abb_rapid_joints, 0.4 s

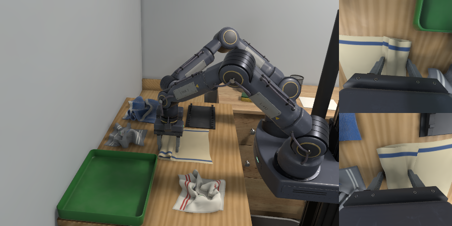R joints -11 55 12 76 -34 61 -51, 549 -50 16, 0 0 -100, -100 1 0, 71. L joints -13 52 4 81 -27 56 -57, 538 73 16, 0 0 -100, 100 -1 0, 61. Torso joints 485. Base. Camera 418 1105 706, 10 -88 -46, -99 -13 2
T_ROB_R: MoveAbsJ [-10.9,55.5,12.1,76.3,-33.7,60.5,-51.4], vmax, fine, tool0;
T_ROB_R: g_MoveTo 70.8;
T_ROB_L: MoveAbsJ [-13.4,51.8,4.1,81.0,-27.4,56.3,-57.2], vmax, fine, tool0;
T_ROB_L: g_MoveTo 60.7;
Set_torso [485.3];
Set_base [0.0,0.0,0.0];

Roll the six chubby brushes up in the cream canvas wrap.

T_ROB_R: MoveAbsJ [-10.8,55.6,12.1,76.1,-33.7,60.6,-51.5], vmax, fine, tool0;
T_ROB_R: g_MoveTo 62.8;
Set_base [0.0,0.1,0.0];
